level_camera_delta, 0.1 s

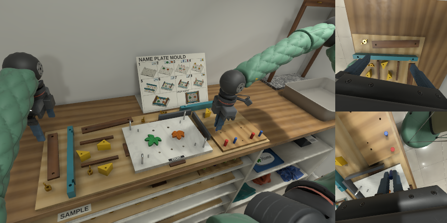R 261 510 598, 1 100 0, 20 0 -98, 11. L -373 463 483, 0 100 0, -20 0 98, 110. Camera 647, 6 60 80, 100 -9 0

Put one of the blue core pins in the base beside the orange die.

R445502487500500501489 L500500500
